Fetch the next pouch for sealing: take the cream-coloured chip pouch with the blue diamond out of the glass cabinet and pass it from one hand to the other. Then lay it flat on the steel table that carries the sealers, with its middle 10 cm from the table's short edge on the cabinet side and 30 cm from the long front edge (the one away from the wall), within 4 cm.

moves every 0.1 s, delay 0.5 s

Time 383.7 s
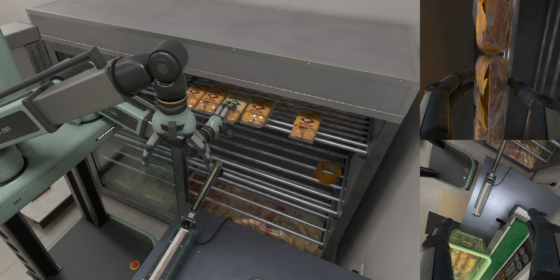C539 R482612371500600500600500502126t500425646i512574647m488574647e460561375 L522655484558500581500600500051t500536645i512468647m488468647e465646443

Lt500496499
Lt500492497i500508497m500508497
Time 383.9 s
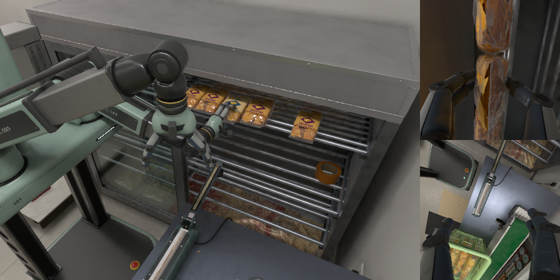C539 R482612371500600500600500502126t500425646i512574647m488574647e460561375 L522655484558500581500600500042t500531646i512472647m488472647e465646443

Lt500487495i500510496m500511496
R500499500500501500500 L499498499t500486495i500510497
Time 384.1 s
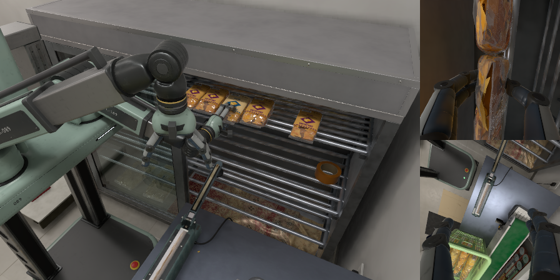C539 R482612371500600500600500502126t500425646i512574647m488574647e460561375 L522655484558500581500600500028t500525646i512480647m488480647e465646443

R502500500501504499500 L498490495
R505501501501507498500 L495482489m500506498
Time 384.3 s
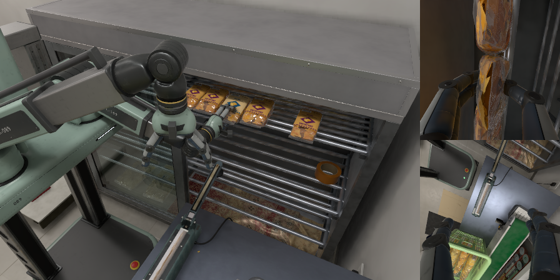C539 R482612371500600500600500502126t500425646i512574647m488574647e460561375 L522655484558500581500600500022t500521647i512483647m488482647e465646443

R510502502503512497500 L489476475i500505498m500506498
R514503503504517496500 L482476462501500499500i500505498
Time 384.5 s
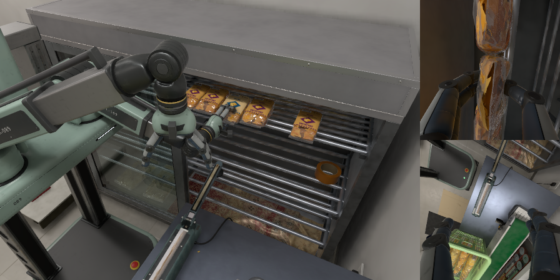C539 R482612371500600500600500502126t500425646i512574647m488574647e460561375 L522655484558500581500600500021t500521646i512484647m488484647e465646443

R517503504505521496500 L475481448502500498500
R518504504505523495500 L471487440503500498500
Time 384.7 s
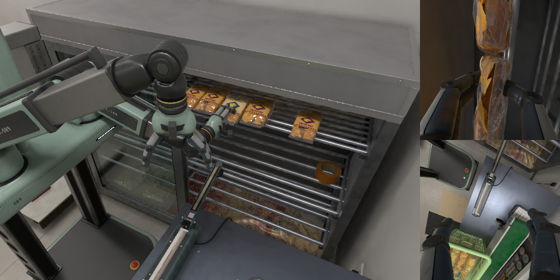C539 R482612371500600500600500502126t500425646i512574647m488574647e460561375 L522655484558500581500600500011t500516644i512488645m488488645e465646443

R519504504505524495500 L469492435503500498500
R519504505505524495500 L469493434504500497500
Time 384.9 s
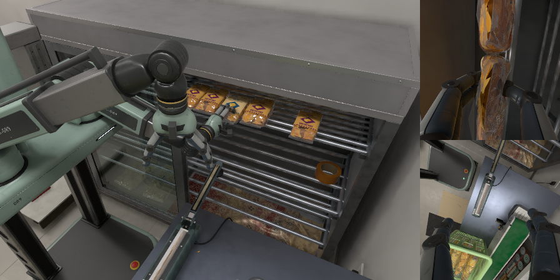C539 R483612371500600500600500499126t500425646i512574647m488574647e460562375 L522653483558500581500600500008t500514644i512489645m488489645e464645442

R519504505506524495500 L471494432504502497500
R519505505506524495500 L475495431504505497500
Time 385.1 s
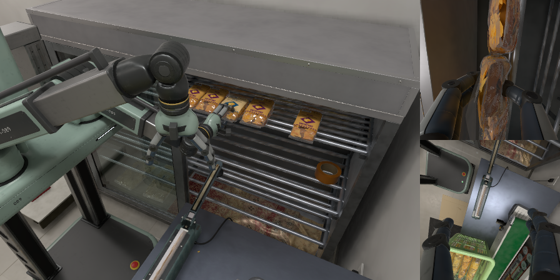C539 R485613372503600502599497488126t500425646i512574647m488574647e462562375 L519648476559499581501600500007t500514644i512490645m488490645e461641436

R519505505506524494500 L482497430503510496500
R519505505505524494500 L490498430503515496500
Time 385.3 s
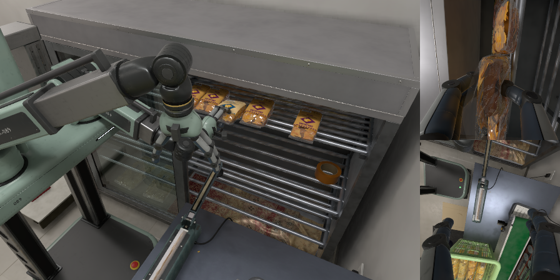C539 R488614372506600504597495476126t500425646i512574647m488574647e463563374 L514647467559498581502600502007t500514644i512490645m488490645e457641428

R519504505505524494500 L498499434503520495500
R520504506505524495500 L505500440503523496500
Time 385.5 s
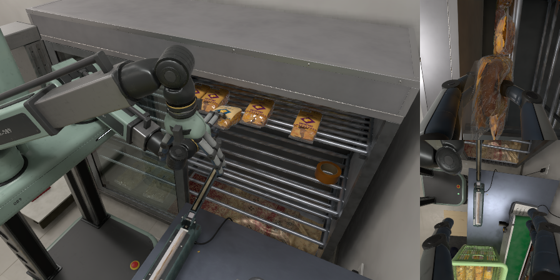C539 R491614373508599506594494466126t500425646i512574647m488574647e463563374 L511646459559496581502600503007t500514644i512490645m488490645e455641424

R520504506506524495500 L509500445502525496500
R520505506506524495500 L512501449502526496500
